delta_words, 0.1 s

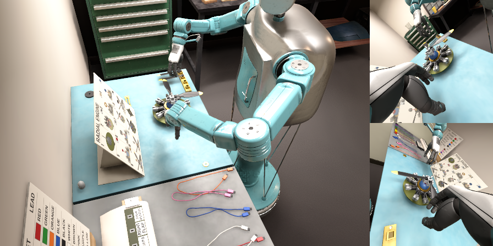R -27 827 1142, 4 100 -1, -46 1 -89, 23, tips 15 28 124, 21 66 126, 4 66 126. L -33 848 775, 0 100 0, 36 0 -93, 63, tips 15 -8 125, 22 -86 126, 4 -85 125. Base. Camera 962, 1 72 69, 100 -2 0

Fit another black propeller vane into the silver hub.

R right 8 down 14 away 41 ccw 20 open 1t500499500i500501500m500500500 L right 0 open 1t500501500i500500500m500500500 B500500500
